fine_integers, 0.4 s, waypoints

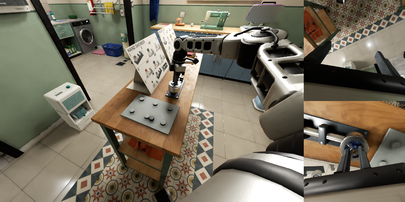R 542 -412 96, 0 0 -100, -92 38 0, 20. L 322 292 277, 0 0 -100, 0 100 0, 110. Base. Head -27 43. Camera 114 -38 452, 65 -33 -68, -45 -89 0
54246,-41208,9627,-17394,26095,-4,2010,32231,29186,27717,-1,31408,-3,11000,0,0,0,-4715,7491

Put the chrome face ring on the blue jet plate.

54246,-41211,8841,-17395,26103,-2,1494,32243,29175,27714,-2,31410,-2,11000,-4,-1,-3,-4712,7491
